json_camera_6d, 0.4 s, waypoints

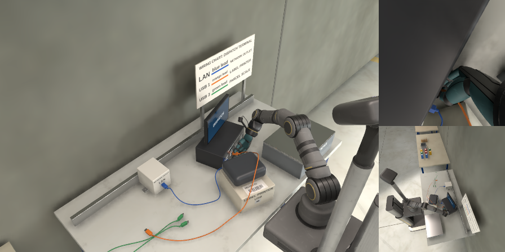R 228 132 1665, -77 57 -28, 30 71 63, 3, tips 8 33 103, 17 48 105, 4 50 106. Base. Camera 1219, -4 -77 -64
{"arm": {"position": [0.228, 0.132, 1.665], "rotation": [-0.567, -0.403, 0.718, 0.297, 0.713, 0.635], "gripper": 0.003, "thumb": [0.008, 0.033, 0.103], "index": [0.017, 0.048, 0.105], "middle": [0.004, 0.050, 0.106]}, "base": [0.000, 0.000, 0.000]}

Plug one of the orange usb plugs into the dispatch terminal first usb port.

{"arm": {"position": [0.218, 0.128, 1.667], "rotation": [-0.568, -0.410, 0.713, 0.289, 0.712, 0.640], "gripper": 0.000, "thumb": [0.019, 0.069, 0.079], "index": [0.015, 0.020, 0.089], "middle": [0.005, 0.032, 0.096]}, "base": [0.000, 0.000, 0.000]}
